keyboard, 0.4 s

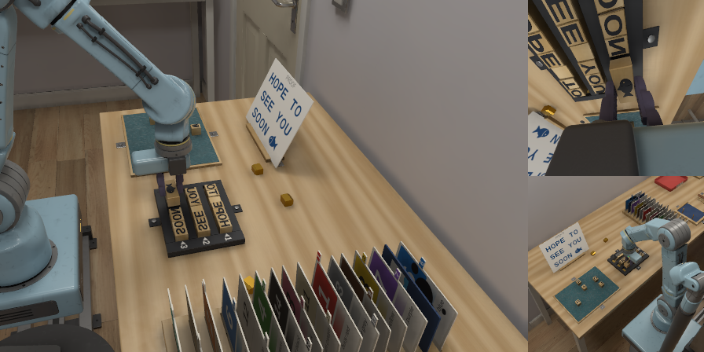R -148 587 778, 1 100 0, -95 1 -31, 23. Camera 632, 3 58 82, 100 -5 0

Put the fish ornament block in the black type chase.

> d2 f18 s2 x6
